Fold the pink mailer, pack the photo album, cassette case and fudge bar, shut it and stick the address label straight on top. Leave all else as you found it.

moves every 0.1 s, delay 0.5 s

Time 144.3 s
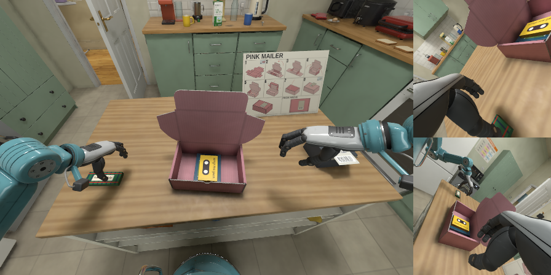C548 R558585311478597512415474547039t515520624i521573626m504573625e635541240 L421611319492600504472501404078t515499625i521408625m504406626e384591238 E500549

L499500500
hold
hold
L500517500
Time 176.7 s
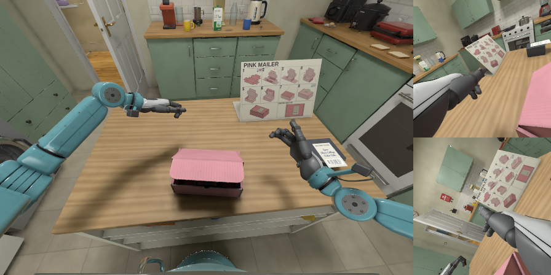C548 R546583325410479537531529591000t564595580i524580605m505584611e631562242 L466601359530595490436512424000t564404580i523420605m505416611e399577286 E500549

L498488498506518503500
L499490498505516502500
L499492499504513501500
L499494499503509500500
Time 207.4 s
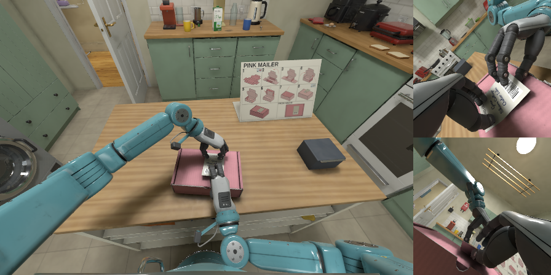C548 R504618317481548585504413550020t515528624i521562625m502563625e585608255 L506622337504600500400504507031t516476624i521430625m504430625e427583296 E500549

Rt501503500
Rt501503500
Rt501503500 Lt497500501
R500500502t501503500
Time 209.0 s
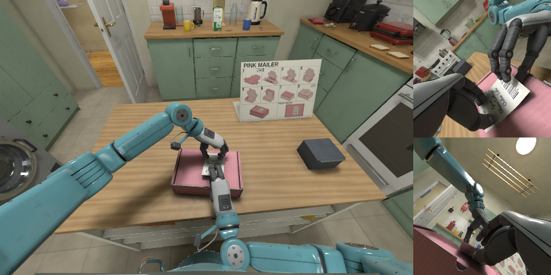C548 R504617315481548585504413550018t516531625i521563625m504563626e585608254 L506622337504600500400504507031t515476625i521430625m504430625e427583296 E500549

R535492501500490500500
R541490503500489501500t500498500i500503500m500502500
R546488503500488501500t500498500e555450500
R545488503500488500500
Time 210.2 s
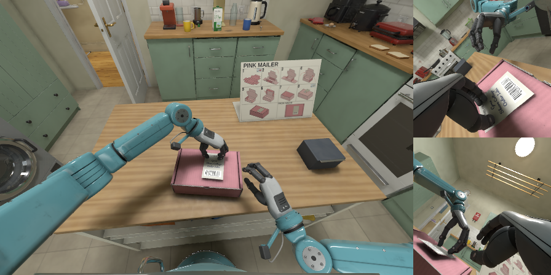C548 R531609310458548577490413549025t515527625i521566625m504566626e621580251 L506622337504600500400504507031t515476624i521430625m504430625e427583296 E500549

L498500473t502500500
L498510480
L500513492
L500509499
L500508498t501499500
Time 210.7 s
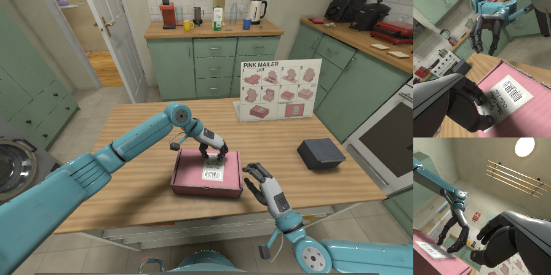C548 R531609310458548577491413549025t515527625i521566625m504566626e621581250 L506621335504600500400504507032t513477624i521430625m504430625e426583295 E500549

L499508492
L499508485
L499507480t505499501
L498507479t508499501
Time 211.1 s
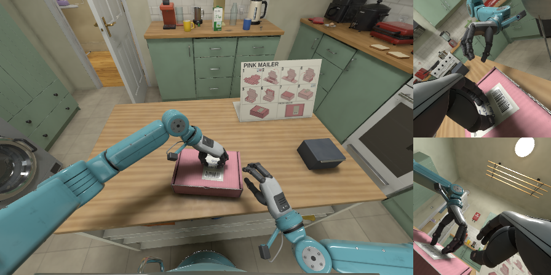C548 R531609310458548577491413549025t515527625i521566625m504566626e621581250 L505622328505600500400505507032t514477624i521430625m504430625e422586292 E500549

L498507480t508500501
L498506481t508501501
L498506487t508502501
L499506496t507502501
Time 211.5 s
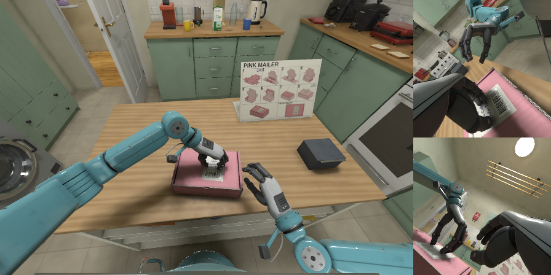C548 R531609310458548577491413549025t515527625i521566625m504566626e621581250 L505622326505600501400505507032t510476624i521430625m504430625e421587291 E500549

L500505507t506503501
L501505517t506504501
L501505523
L501505526t497504501
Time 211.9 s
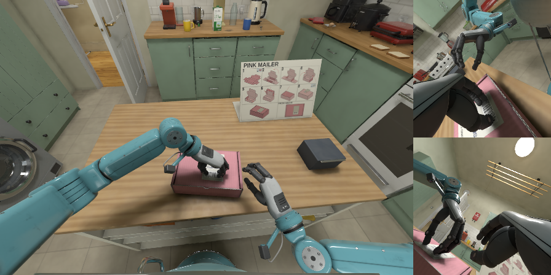C548 R531609310458548577491413549025t515527625i521566625m504566626e621581250 L505622319505600501400505507029t512474624i521430625m504430625e418589288 E500549

L501505527t495505501
L500505527t494505501
L500505526t492505501
L500505524t491505501
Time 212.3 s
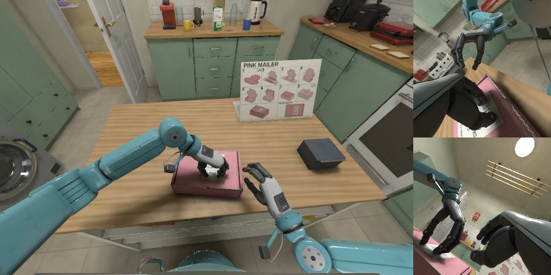C548 R531609310458548577491413549025t515527625i521566625m504566626e621581251 L505622320505600500400505507029t522474624i521430625m504430625e419588289 E500549

L500505517t489505500
Lt488505500
Lt488504500
Lt490503500
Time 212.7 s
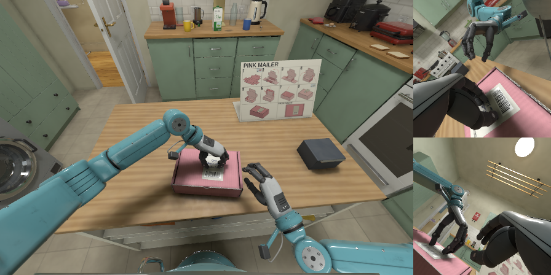C548 R531609310458548577491413549025t515527625i521566625m504566626e621581251 L506622330505600499400505507030t525475624i521430625m504430625e424585293 E500549

Lt490502500
R505498501t500498500i500502500m500502500 L493495502t491503500i500499500
R514494502 L484477501500499499500
R521491503t500497500i500503500m500504500 L473466498500496497500t500504500i500497500m500497500
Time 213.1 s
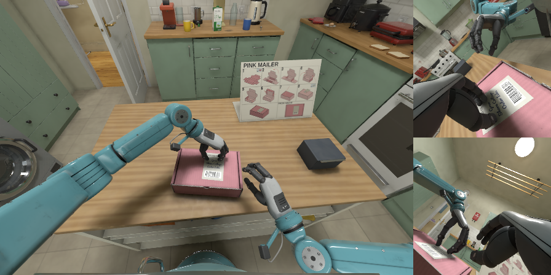C548 R531609310458548577491413549025t515527625i521566625m504566626e621581251 L506622336505600499400505507032t520477624i521430625m504430625e427583295 E500549

R524490502 L461471493501494497500t506501500e458494490
R524490502t500496500i500504500m500504500 L454481491500492497500t507502500i500495500m500495500
R524491503 L451486491500491497500
R524491503t501496500i500504500m500503500 L451487491500491497500t502503500i500496500m500496500
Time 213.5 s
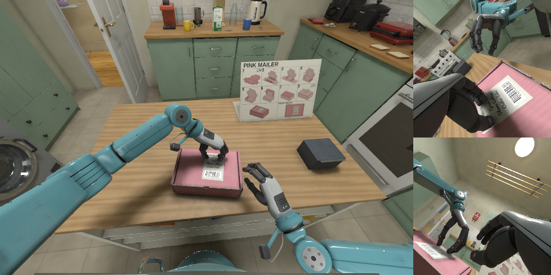C548 R532609310458548577491413549025t515527625i521567625m504567626e621580250 L505622336504600499400504507033t510478624i521430625m504430625e426583295 E500549

R524490502 L452488490500492497500t501503500i500497500m500496500
R523490502t500496500i500503500m500503500 L452488490499492497500t501504500i500496500m500496500
R523491502 L452488491499491497500t500504500i500496500m500496500
R524491502t500496500i500503500m500504500 L452488491500491497500t500504500i500496500m500496500
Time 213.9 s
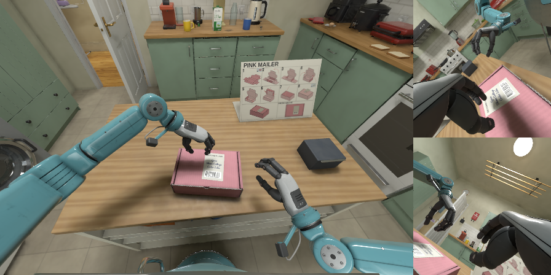C548 R540605310458548577491413549031t515524625i521570625m504570626e627570247 L493610334508600501400508501039t512481624i521427625m504427625e410581291 E500549

R524491503 L452488490500491497500t500505500i500496500m500496500
R519492502 L463491492500493498500
L482496497t500502500
L496500500
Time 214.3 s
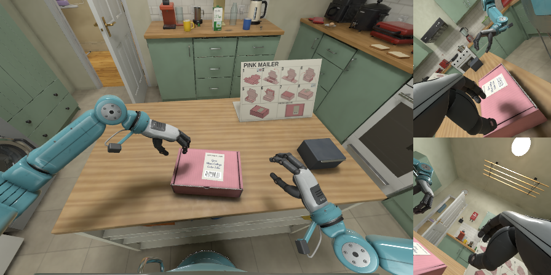C548 R552600311458548577490413549040t515520625i521574625m504574626e632560243 L470604330513599503402513486048t515484624i521422625m504421625e392579279 E500549

R500501501
hold
hold
hold
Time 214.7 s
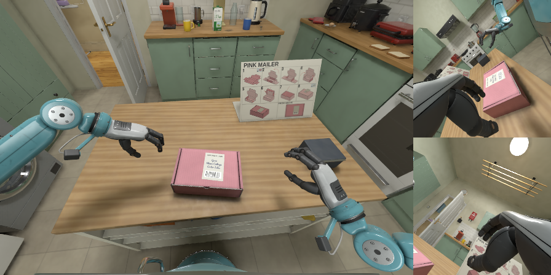C548 R561597312458548577490413549047t515516625i521577625m504578626e634550239 L451599326517598505405517474058t515490624i521417625m504417625e378572265 E500549

hold
R500500499
hold
hold
hold
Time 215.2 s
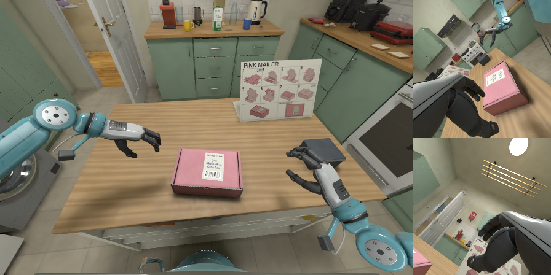C548 R562597312458548577491413549047t515516625i521577625m504578626e634550239 L450599326516599505405517473059t515490624i521417625m504416625e378572264 E500549

hold
hold
hold
hold
hold
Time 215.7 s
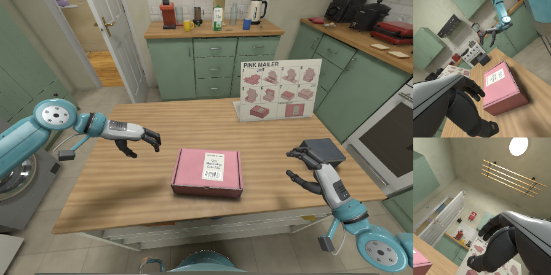C548 R562597312458548577491413549047t515516625i521577625m504578626e634550239 L450599326516599505405517473059t515490624i521417625m504416625e378572264 E500549

hold
hold
hold
hold
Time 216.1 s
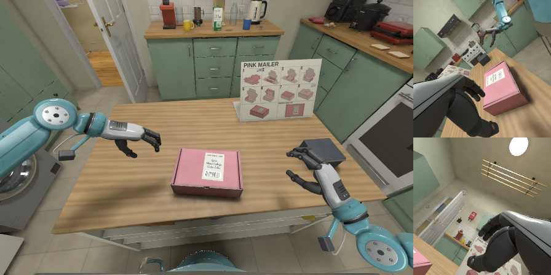C548 R562597312458548577491413549047t515516625i521577625m504578626e634550239 L450599326516599505405517473059t515490624i521417625m504416625e378572264 E500549

hold
hold
hold
hold
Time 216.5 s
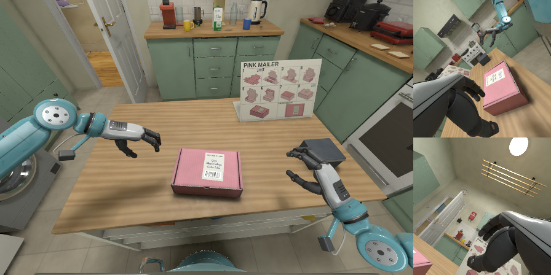C548 R562597312458548577491413549047t515516625i521577625m504578626e634550239 L450599326516599505405517473059t515490624i521417625m504416625e378572264 E500549

done
